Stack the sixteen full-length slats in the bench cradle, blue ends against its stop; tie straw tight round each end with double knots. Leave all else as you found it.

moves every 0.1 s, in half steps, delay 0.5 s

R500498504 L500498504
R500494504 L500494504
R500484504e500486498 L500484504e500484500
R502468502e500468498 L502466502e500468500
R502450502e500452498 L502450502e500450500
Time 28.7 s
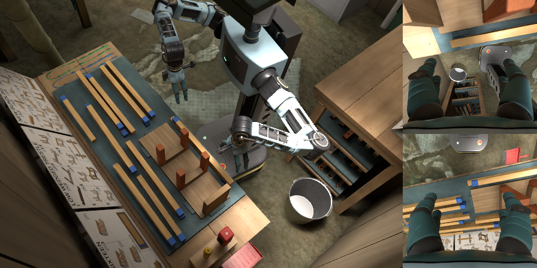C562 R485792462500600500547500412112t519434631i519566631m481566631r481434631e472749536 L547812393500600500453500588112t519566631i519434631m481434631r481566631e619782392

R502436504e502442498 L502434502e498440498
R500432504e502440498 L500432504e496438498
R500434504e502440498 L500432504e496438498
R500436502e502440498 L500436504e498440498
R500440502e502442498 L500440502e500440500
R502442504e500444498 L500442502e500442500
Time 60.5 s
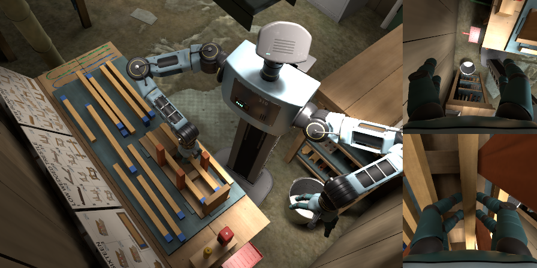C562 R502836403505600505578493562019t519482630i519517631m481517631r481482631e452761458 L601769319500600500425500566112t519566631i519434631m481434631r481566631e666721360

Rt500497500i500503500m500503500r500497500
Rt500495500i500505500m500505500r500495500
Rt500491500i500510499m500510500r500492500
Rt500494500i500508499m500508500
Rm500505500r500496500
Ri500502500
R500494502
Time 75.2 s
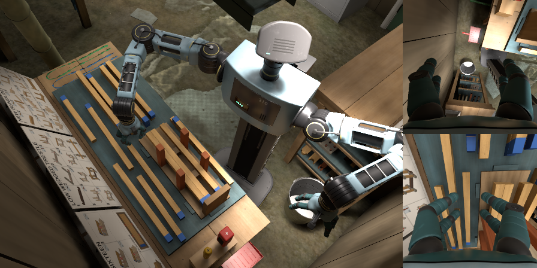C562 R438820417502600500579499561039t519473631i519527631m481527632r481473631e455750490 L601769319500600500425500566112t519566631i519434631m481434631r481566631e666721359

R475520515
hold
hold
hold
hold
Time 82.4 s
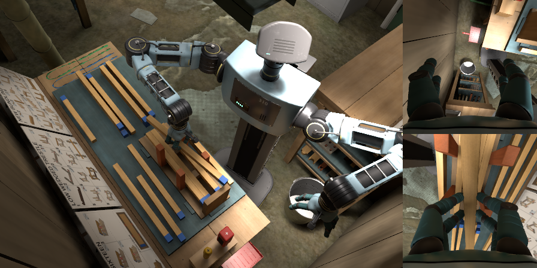C562 R492799401499600501431500428019t519483631i519518631m481518631r481483631e451744465 L601769319500600500425500566112t519566631i519434631m481434631r481566631e666721359

R500512502
R500506502
hold
hold
hold
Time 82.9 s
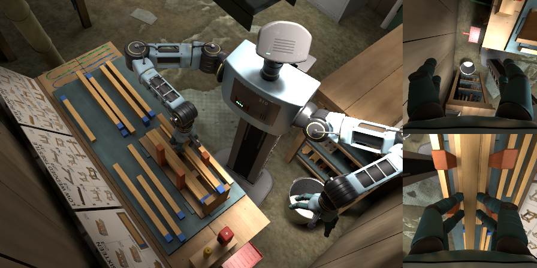C562 R496801400499600500422500438019t519483631i519518631m481518631r481483631e451744461 L601769319500600500425500566112t519566631i519434631m481434631r481566631e666721359

hold
hold
hold
R498498504
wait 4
R483518528
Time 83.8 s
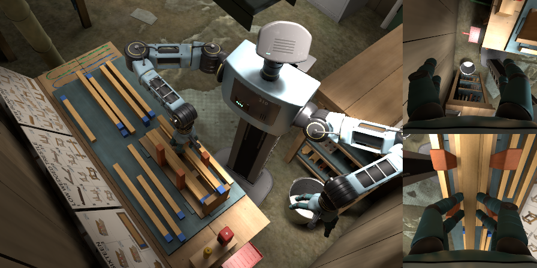C562 R496803399500600500422500437019t519483631i519518631m481518631r481483631e451745461 L601769319500600500425500566112t519566631i519434631m481434631r481566631e666721359

R467540550
R467566550
R479584534
R491594515
R498594504
R502582502
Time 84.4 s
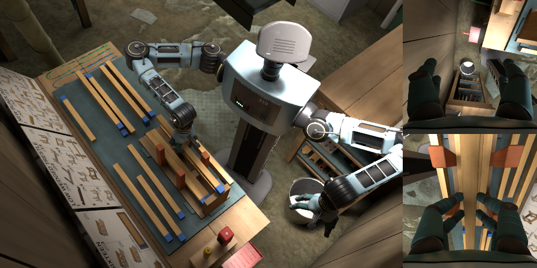C562 R495805401500600500422500437019t519483631i519518631m481518631r481483631e451745462 L601769319500600500425500566112t519566631i519434631m481434631r481566631e666721359

R507574507t500511496i500485494e501526492
R510570515e502522496
R509548513
R509532511
R509524509
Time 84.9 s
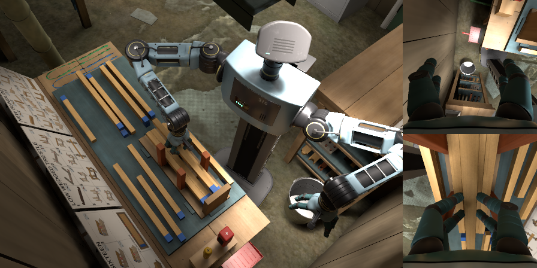C562 R490820405501600501422501437019t519483631i519518631m481518632r481484631e451752470 L600769319500600500425500566112t519566631i519434631m481434631r481566631e666721359

R511524509
R511522511
R511520513
hold
hold
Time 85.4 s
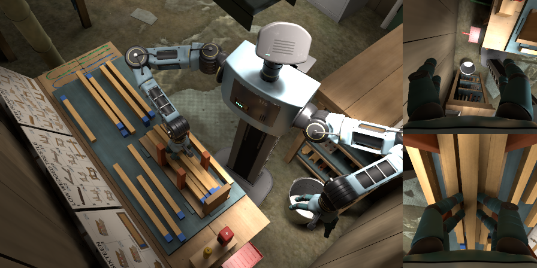C562 R491829404501600503422503438019t518483631i519518630m481518632r481484632e451755466 L600769319500600500425500566112t519566631i519434631m481434631r481566631e666721360

R510504515
R508490515
R508480515
R506474516
hold
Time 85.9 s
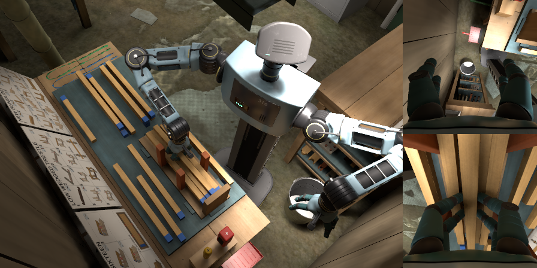C562 R491830404501600504422503438019t518484631i519518630m481519632r481484632e451755465 L600769319500600500425500566112t519566631i519434631m481434631r481566631e666721360

R505484514
hold
hold
hold
hold
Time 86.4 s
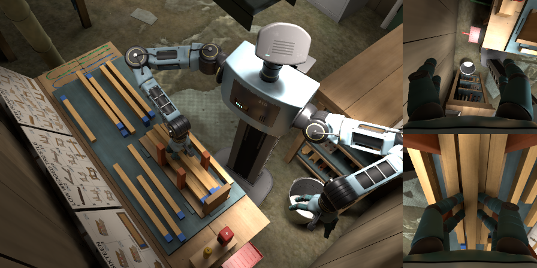C562 R491828405500600502421501438019t518484631i519519631m481519632r481485632e451755467 L600769319500600500425500566112t519566631i519434631m481434631r481566631e666721360

R497496506
R492498503
R490498501496502498500
R490500499496506498500
R492502501496512498500
R494502503496516500500
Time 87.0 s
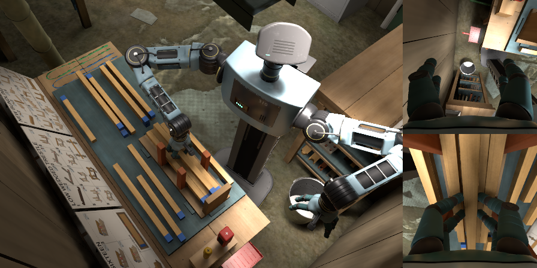C562 R491827405499600501421500438019t518484631i519519631m481519632r481485632e451755467 L601769319500600500425500566112t519566631i519434631m481434631r481566631e666721360

R496506502498514500500
R496508502498512500500
R498510502
R498510502
hold
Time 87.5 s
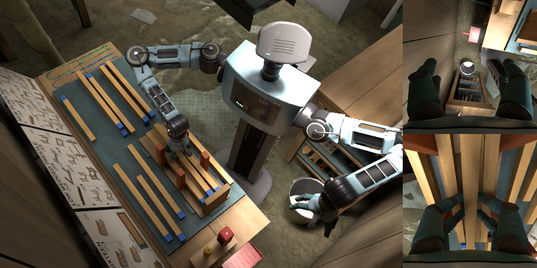C562 R490828404500600501419500441019t519484631i519519631m481519632r481484631e451755468 L601769319500600500425500566112t519566631i519434631m481434631r481566631e666721360

hold
hold
hold
Rt500505498i500491497m500490496r500508497
Rt500500499i500499500m500501500r500500501
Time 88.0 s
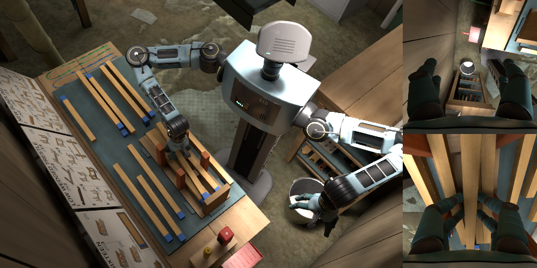C562 R489829404499600500415500447019t519484631i519519631m481518632r481484631e451756468 L601769319500600500425500566112t519566631i519434631m481434631r481566631e666721359

Rt500498500i500502500m500502500r500498500
Rt500496500i500504500m500504500r500496500
Rt500494500i500506500m500506499r500494499
Rr500493499
Ri500501500m500507499r500493499
Rm500508499r500492499
R500498498m500509499
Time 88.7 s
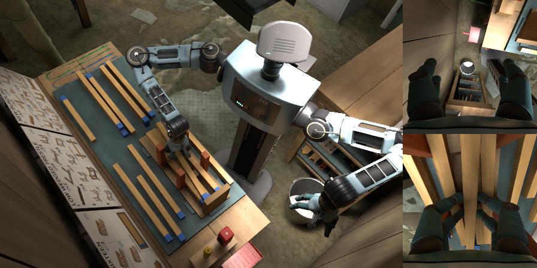C562 R489830404499600500415500447024t519481631i519521631m481520632r481482632e451756468 L601769319500600500425500566112t519566631i519434631m481434631r481566631e666721359

R503498492r500495500
R508498481m500509500
R513500471r500499501
R517502466m500507500r500503501
R517502468m500504500e502496458
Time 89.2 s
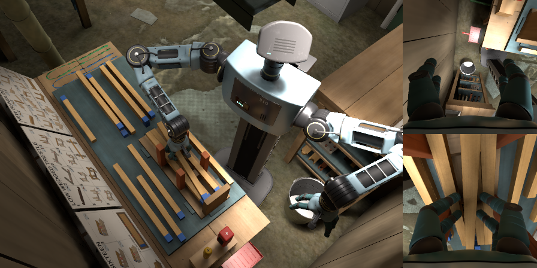C562 R490830404500600500415500448032t519476631i519524631m481521631r481475630e451756468 L601769319500600500425500566112t519566631i519434631m481434631r481566631e666721359

R516500478m500497500e502496466
Rm500495500r500502500
Rm500495501
hold
hold
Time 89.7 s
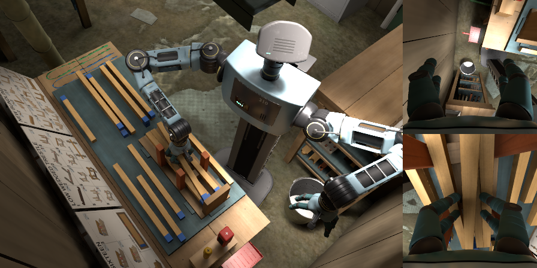C562 R492830400500600500415500447032t519476631i519524631m481529630r481474631e451757463 L600769319500600500425500566112t519566631i519434631m481434631r481566631e666721359

Rm500499500
Rt500504500i500495500m500494500r500505500
hold
Rt500504500i500495500r500505500
Rt500504500i500495500m500494500r500505500
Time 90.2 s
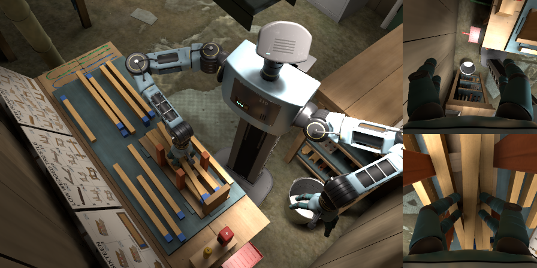C562 R494830397500600500415500447032t519476631i519524631m481524631r481476631e452756458 L601769319500600500425500566112t519566631i519434631m481434631r481566631e666721359

Rt500504500i500495500m500495500r500505500
Rt500504501i500500499m500499500r500501500
Rt500502499i500494498m500494498r500507498
Rt500506497i500488495m500487495r500513495
Rt500510495i500482493m500482492r500518492
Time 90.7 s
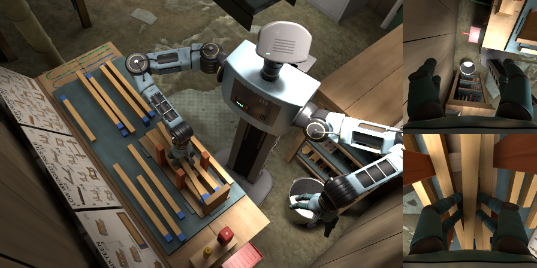C562 R494830397500600500415500447022t519481631i519519631m481518632r481481632e452756458 L601769319500600500425500566112t519566631i519434631m481434631r481566631e666721359

R500494504i500483494r500517493
R503490506t500509497m500483493
R505486508500496500500
R507488511500490500500
R511490513500484500500
R514494515500482500500
R513496513500484500500
R511498511
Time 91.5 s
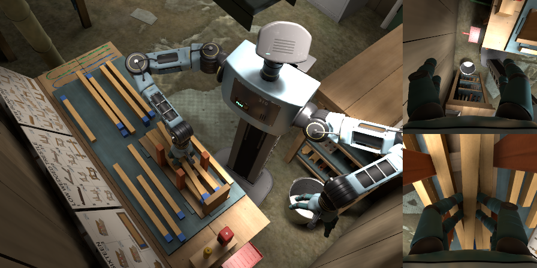C562 R494829398500600500416500446019t519483630i519518631m481517631r481482631e452756459 L601769319500600500425500566112t519566631i519434631m481434631r481566631e666721359

R507498507500494500500
hold
hold
hold
R500502502500498500500
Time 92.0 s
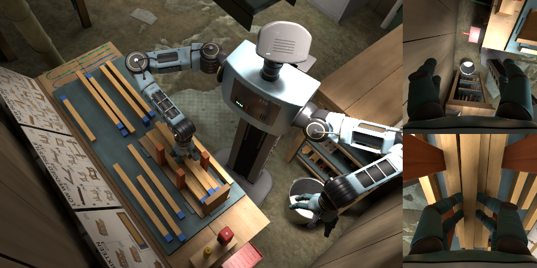C562 R496828400500600500421500439019t519483630i519518631m481517631r481482631e452755459 L601769319500600500425500566112t519566631i519434631m481434631r481566631e666721359

R498504500500496500500
R500512500
R502520498
R504520498
R504516498
R504510500
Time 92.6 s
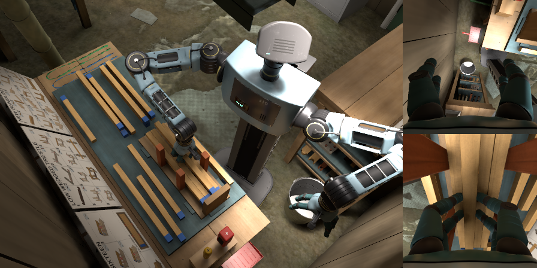C562 R496828400500600500423500437019t519483630i519518631m481517631r481482631e452755459 L601769319500600500425500566112t519566631i519434631m481434631r481566631e666721359

R502506500
hold
R500500502
hold
hold
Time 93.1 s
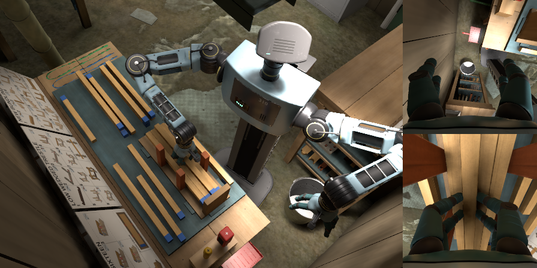C562 R497832399500600500423500436019t519483630i519518631m481517631r481482631e452757458 L601769319500600500425500566112t519566631i519434631m481434631r481566631e666721359

Rt500504498i500492497m500491497r500508497
Rt500499500i500499500m500499500r500499500
Rt500498500i500502500m500502500r500498500
Rt500496500i500504500m500505500r500496500
Rt500495500i500506500m500508500r500495500
R500500502i500506500r500495500
Rt500497501i500504500m500504500r500497500
hold
R498496500
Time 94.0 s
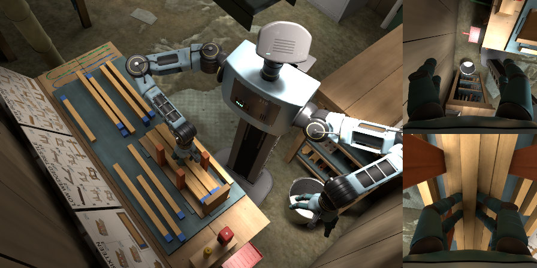C562 R497832399500600500423500436024t519480630i519519631m481519631r481479631e452757458 L601769319500600500425500566112t519566631i519434631m481434631r481566631e666721359

R492490497
R474472481
R450444459
R421416434
R397390414e500452480
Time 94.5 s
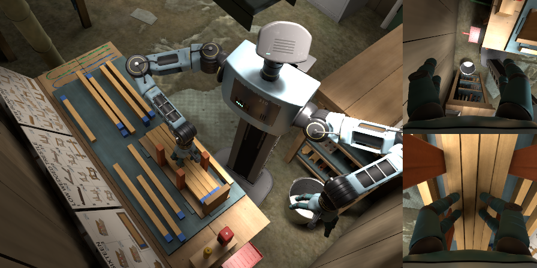C562 R497832399500600500423500436034t519475631i519525631m481525631r481475631e452757457 L601769319500600500425500566112t519566631i519434631m481434631r481566631e666721359

R383392401500502500500e502456466
R375416394e509466451
R372466393e515488432
R372526393498502500500e522510421
R381574400
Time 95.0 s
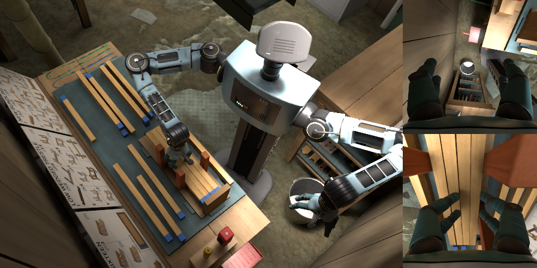C562 R488823392500600500423500436034t519475631i519525631m481525631r481475631e452754457 L601769319500600500425500566112t519566631i519434631m481434631r481566631e666721359

R397608416
R423622440
R454626466
R476610486
R492588497
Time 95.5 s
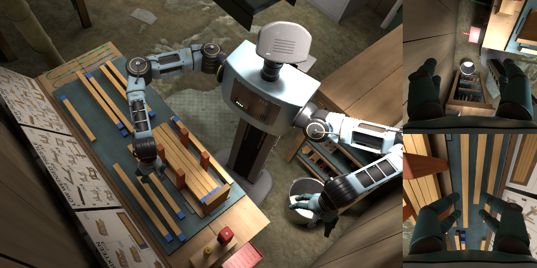C562 R463814370501600501423502437034t519475631i519525631m481525631r481475631e454749447 L601769319500600500425500566112t519566631i519434631m481434631r481566631e666721360

R498560502
hold
hold
hold
hold
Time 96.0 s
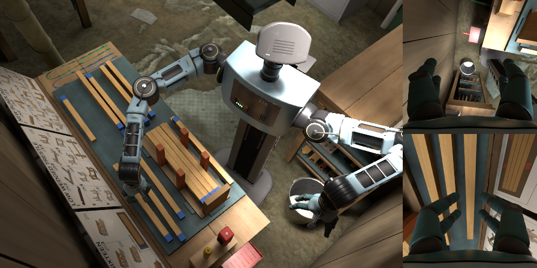C562 R451836359501600501422502437034t519475631i519525631m481525631r481475631e460760433 L601769319500600500425500566112t519566631i519434631m481434631r481566631e666722360

hold
R500516502
R500530502
R500538502
R500536502
R500528502
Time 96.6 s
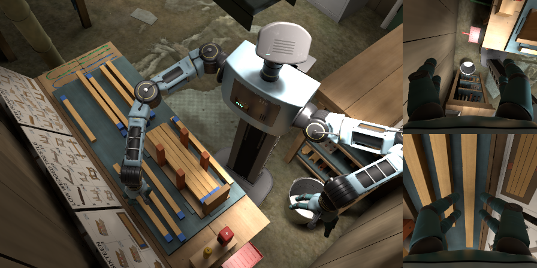C562 R450842359500600500422500437034t519475631i519525631m481525631r481475631e462764432 L601769319500600500425500566112t519566631i519434631m481434631r481566631e666722360

R500520502
R500512502
hold
hold
hold
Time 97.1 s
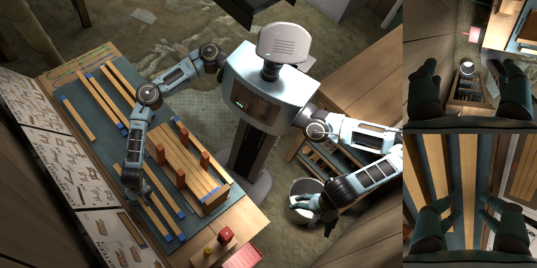C562 R450847359500600500422500437034t519475631i519525631m481525631r481475631e463766431 L601769319500600500425500566112t519566631i519434631m481434631r481566631e666722360

R500498504
hold
hold
Rt500505500i500495500m500494500r500505500
hold
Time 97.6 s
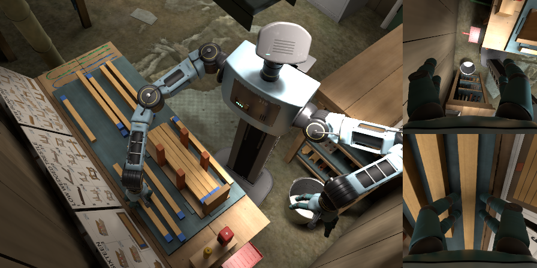C562 R450850359500600500422500437034t519475631i519525631m481525631r481475631e464768430 L601769319500600500425500566112t519566631i519434631m481434631r481566631e666722360

Rt500506500r500505500
Rt500506500i500495500m500494500r500505500
Rt500501500i500495500m500494500r500505500
Rt500499500m500497500r500505500
Rt500504499i500497499m500496498r500504499
Rt500509497i500492497m500490496r500510496
Rt500513496i500485494m500483493r500516493
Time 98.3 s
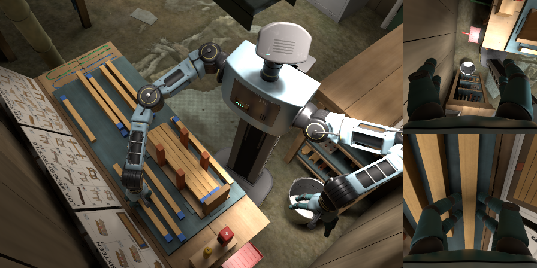C562 R450850359500600500422500437024t519480631i519520631m481520631r481479631e464768430 L601769319500600500425500566112t519566631i519434631m481434631r481566631e666722360

Ri500483494m500482493r500517493
R500496502t500511496
R500488502e500488496
R500468502
R500438504i500484493
R500406504
R500378504
R500360504
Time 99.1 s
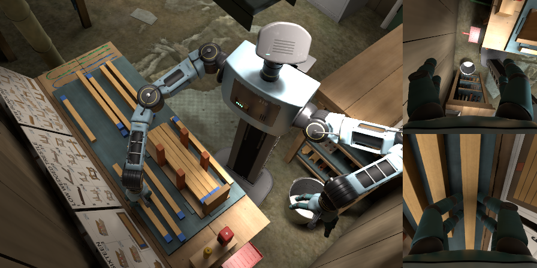C562 R450850359500600500422500437019t519483631i519518631m481518631r481483631e464768430 L601769319500600500425500566112t519566631i519434631m481434631r481566631e666722360

R500352504e483432512
R511352513
R527354527
R552370553
R579396580
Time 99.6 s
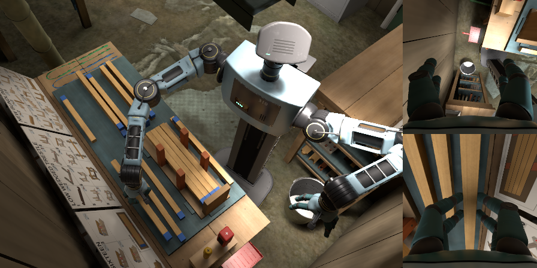C562 R450838359500600500422500437019t519483631i519518631m481517631r481483631e461761433 L601769319500600500425500566112t519566631i519434631m481434631r481566631e666721360

R599428606e473470587
R615458621e477478591
R620480626e483488586
R622492626e488496578
R606502612e492502563
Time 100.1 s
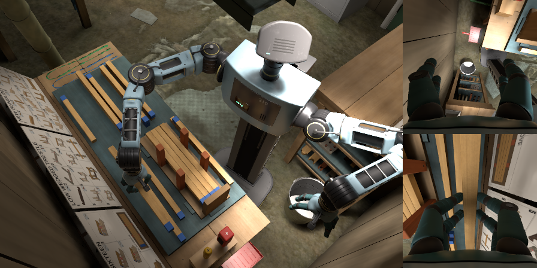C562 R454809362500600499422499437019t519483631i519518631m481517631r481483631e456748440 L601769319500600500425500566112t519566631i519434631m481434631r481566631e666721360

R585508588e496502543
R556516561
R532520535
R516520516
hold
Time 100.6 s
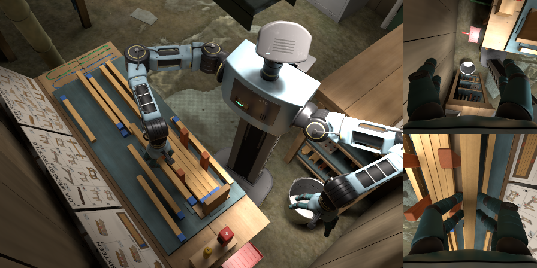C562 R475800384499600499422498437019t519483631i519518631m481517631r481483631e452744458 L601769319500600500425500566112t519566631i519434631m481434631r481566631e666721359

hold
hold
hold
hold
R496518496
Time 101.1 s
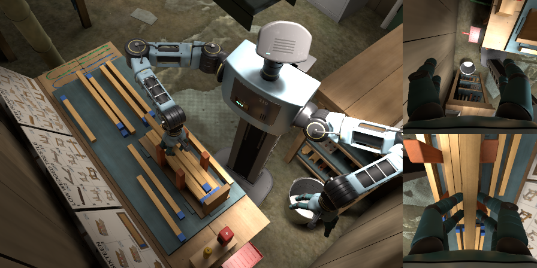C562 R487803396500600499422499437019t519483631i519518631m481517631r481483631e451745464 L601769319500600500425500566112t519566631i519434631m481434631r481566631e666721359

R491540493500498500500
R491566493
R494584497
R498590500
R500590502
R500578504
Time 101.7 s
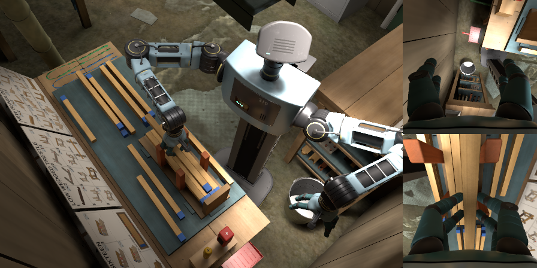C562 R487804396500600500422500437019t519483631i519518631m481517631r481483631e451746464 L601769319500600500425500566112t519566631i519434631m481434631r481566631e666721359

R500564502e501518492
R500546498
R499530494
R499516492
R500508496
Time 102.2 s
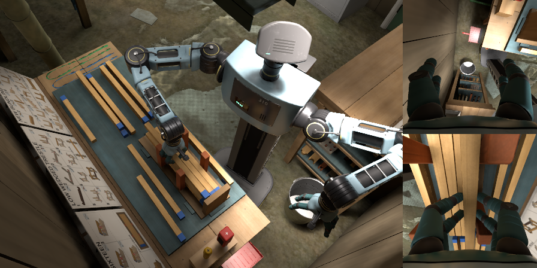C562 R486820395500600501423500436019t519483631i519518631m481517631r481483631e451752461 L601769319500600500425500566112t519566631i519434631m481434631r481566631e666721359

Rr500515494
hold
hold
hold
Rt500505498i500492497m500491497r500508498
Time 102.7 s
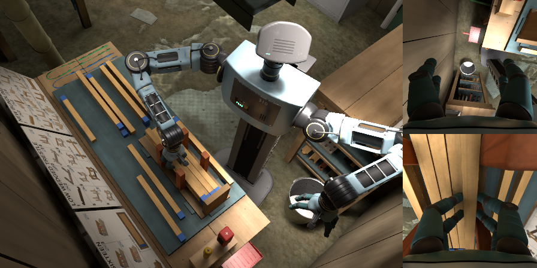C562 R486830393500600500423500436019t519483631i519518631m481517631r481483631e452755459 L601769319500600500425500566112t519566631i519434631m481434631r481566631e666721359

Rt500501500i500501500m500501500r500501500
Rt500498500i500502500m500502500r500498500
Rt500496500i500504500m500504500r500496500
Rt500493500i500506500m500507500r500494500
Rt500493500i500506500r500494500
Rt500496500i500503500m500504500r500496500
hold
R502496502
R502490502
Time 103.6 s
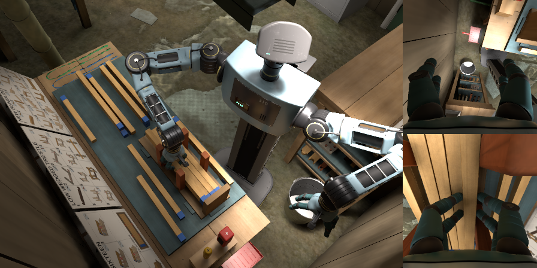C562 R486830393500600500423500436024t519481631i519520631m481520631r481480631e452755459 L601769319500600500425500566112t519566631i519434631m481434631r481566631e666721359

R500470502
R498442502
R487410495
R470386485500502500500
R443382470
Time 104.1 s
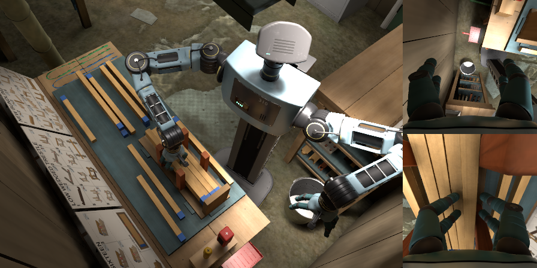C562 R486830393500600500423500436035t519475631i519525631m481525631r481475631e451755459 L601769319500600500425500566112t519566631i519434631m481434631r481566631e666721359

R415394452500504500500
R404422446e502468482
R411452451500504500500
R434476463
R462492480
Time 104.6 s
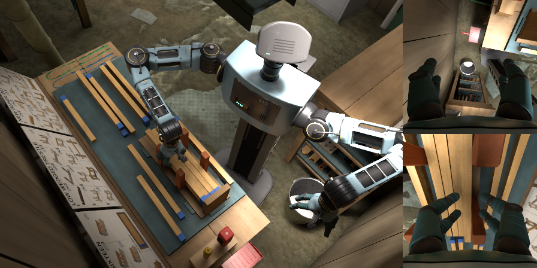C562 R482813391500600500423500437034t519475631i519525631m481525631r481475631e451749461 L601769319500600500425500566112t519566631i519434631m481434631r481566631e666721359

R481508492
R494526499
R498554502
R500584502
R500608502
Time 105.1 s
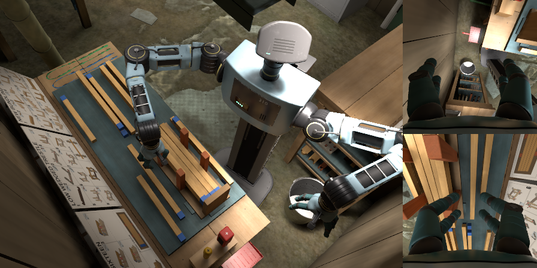C562 R467803382501600500421501438034t519475631i519525631m481525631r481475631e451745458 L600769319500600500425500566112t519566631i519434631m481434631r481566631e666721359

R500624504e503540488
R500628504
R500626504
R500612504
R500588504
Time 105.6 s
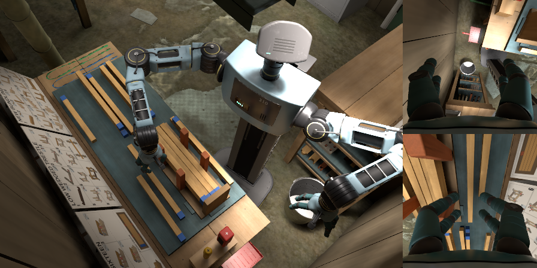C562 R465812381500600500421500439034t519475631i519525631m481525631r481475631e452748457 L601769319500600500425500566112t519566631i519434631m481434631r481566631e666721359

R502558504
R500532502
hold
R500504502
hold
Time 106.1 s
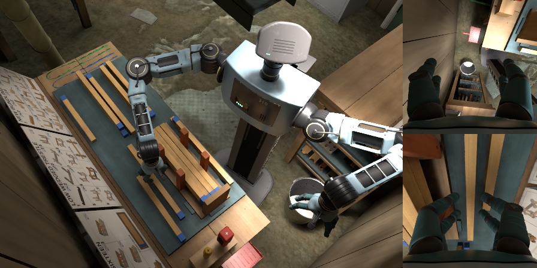C562 R465836381500600500421501439034t519475631i519525631m481525631r481475631e452757453 L601769319500600500425500566112t519566631i519434631m481434631r481566631e666722360

hold
R500512502
R500524502
R500532502
R500534502
R500528502
